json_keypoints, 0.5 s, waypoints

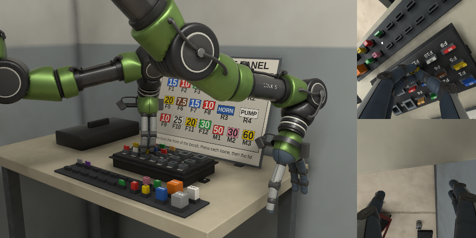R 569 -399 5, 0 0 -100, 100 0 0, 126, tips 0 -75 146, 12 74 147, -12 74 147. L 500 -23 68, -18 -11 -98, 61 77 -20, 0, tips 0 6 144, 12 -9 147, -12 -6 145. Base. Camera -225 -773 376, 73 64 -22, 66 -75 -1
{"right": {"points": [569.0, -399.6, 124.9, 495.7, -399.5, 5.1, 641.8, -399.5, 4.7], "thumb": [0.0, -74.8, 145.6], "index": [11.5, 73.6, 146.7], "middle": [-11.5, 73.6, 146.7]}, "left": {"points": [521.6, -10.0, 185.4, 506.6, -15.7, 66.0, 494.3, -31.0, 70.0], "thumb": [0.0, 5.9, 144.4], "index": [11.5, -9.1, 146.6], "middle": [-11.5, -5.5, 145.0]}, "base": [0.0, 0.0, 0.000]}

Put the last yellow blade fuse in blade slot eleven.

{"right": {"points": [569.0, -399.6, 124.8, 495.8, -399.5, 4.9, 641.9, -399.5, 4.7]}, "left": {"points": [476.1, 5.1, 202.8, 461.4, -2.4, 83.5, 449.2, -17.7, 87.7], "thumb": [0.0, 1.9, 142.4], "index": [11.5, -2.1, 143.7], "middle": [-11.5, -4.4, 144.5]}, "base": [0.1, 0.0, 0.000]}
